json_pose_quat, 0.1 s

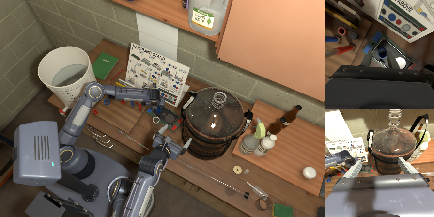R 366 -291 461, 88 -2 -47, -3 -100 0, 109. L 602 -21 92, 23 11 -97, 44 -90 0, 43. Base. Camera 8 -456 1448, 39 25 -89, 51 -86 -2
{"right": {"position": [0.366, -0.291, 0.461], "rotation": [0.007, 0.857, -0.013, 0.515], "gripper": 0.109}, "left": {"position": [0.602, -0.021, 0.092], "rotation": [0.029, -0.966, -0.226, -0.125], "gripper": 0.043}, "base": [0.000, 0.000, 0.000]}

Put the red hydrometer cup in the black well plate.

{"right": {"position": [0.365, -0.291, 0.461]}, "left": {"position": [0.569, 0.006, 0.115], "rotation": [0.041, -0.977, -0.185, -0.100]}}
